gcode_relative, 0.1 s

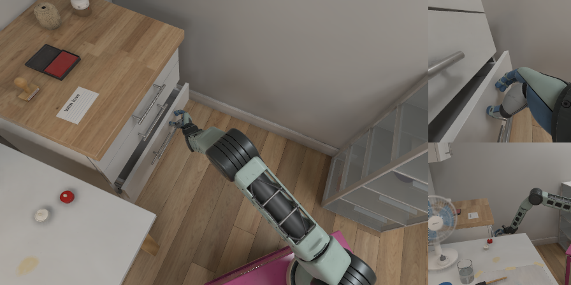R 1090 155 529, 59 58 -56, 70 -71 -1, 41, tips 13 13 105, 20 66 105, 6 66 106, -8 34 55, -18 33 50. Camera 428 324 1631, 39 -24 -89, -37 -92 9

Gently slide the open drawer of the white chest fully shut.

G91 G1 X6.6 Y6.6 Z0.2 A0.0 B0.0 C0.0 S41.4
